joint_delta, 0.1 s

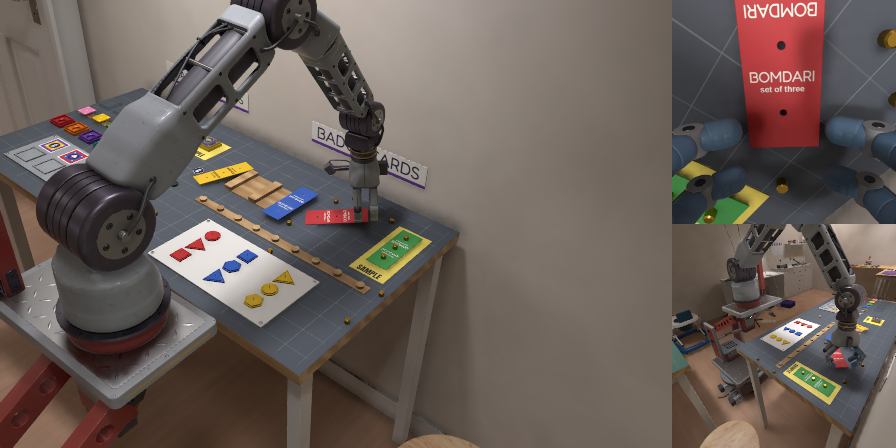R joints 4 53 90 -6 32 -35, 909 -60 831, 10 -7 -99, 81 59 4, 52, tips 18 -34 134, 18 34 134, -18 35 134, -18 -35 134. Torso joints 448. Base. Camera -138 -694 1657, 67 46 -58, 59 -80 5

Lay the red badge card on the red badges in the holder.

R499509496499495502500t500500500i500500500m500500500r500500500
